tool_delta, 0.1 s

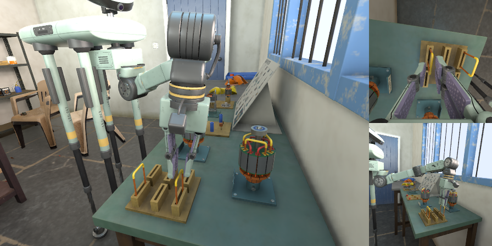R -19 225 326, -13 99 2, -98 -13 17, 18. Base. Camera 341, -2 37 93, 100 5 0

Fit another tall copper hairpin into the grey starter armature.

R500499511498500500500 B500500500
